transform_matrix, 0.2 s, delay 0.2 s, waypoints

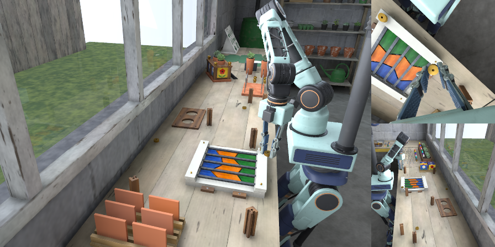R 186 237 181, 1 -1 -100, -84 55 -1, 25. Base. Camera 243 1168 708, 24 -87 -43, -96 -27 1
matrix: -0.546 -0.838 0.011 0.186 -0.838 0.546 -0.007 0.237 0.000 -0.014 -1.000 0.181; gripper: 0.025
base: 0.000 0.000 0.000

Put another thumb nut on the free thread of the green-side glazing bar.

matrix: -0.547 -0.837 0.013 0.184 -0.837 0.547 -0.007 0.247 -0.001 -0.015 -1.000 0.121; gripper: 0.017
